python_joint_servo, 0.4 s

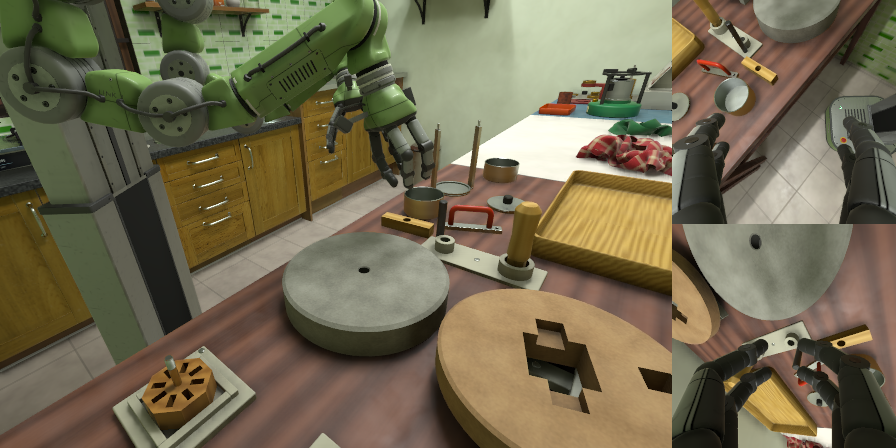R joints -9 -20 81 56 127 123 28, 557 -169 168, 34 -12 -93, -38 89 -25, 32, tips 18 -25 147, 18 23 147, -18 23 147, -18 -23 147. L joints 11 -13 51 86 150 157 118, 478 136 159, 14 -54 -83, -99 -1 -16, 126, tips 18 74 147, 18 -74 147, -18 -74 147, -18 74 147. Torso joints 804. Base. Camera 463 -733 366, -6 89 -45, 100 4 -5
right.servo_j([-0.150, -0.344, 1.414, 0.985, 2.225, 2.142, 0.482])
right.gripper.move(0.032)
right.move_thumb(0.018, -0.025, 0.147)
right.move_index(0.018, 0.023, 0.147)
right.move_middle(-0.018, 0.023, 0.147)
right.move_ring(-0.018, -0.023, 0.147)
left.servo_j([0.199, -0.221, 0.886, 1.506, 2.615, 2.748, 2.064])
left.gripper.move(0.126)
left.move_thumb(0.018, 0.074, 0.147)
left.move_index(0.018, -0.074, 0.147)
left.move_middle(-0.018, -0.074, 0.147)
left.move_ring(-0.018, 0.074, 0.147)
torso.move(0.804)
base.move(0.000, 0.000, 0.000)

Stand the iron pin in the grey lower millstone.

right.servo_j([-0.214, -0.172, 1.381, 0.763, 2.223, 1.978, -0.128])
right.gripper.move(0.033)
right.move_thumb(0.018, -0.024, 0.147)
right.move_index(0.018, 0.024, 0.147)
right.move_middle(-0.018, 0.024, 0.147)
right.move_ring(-0.018, -0.024, 0.147)
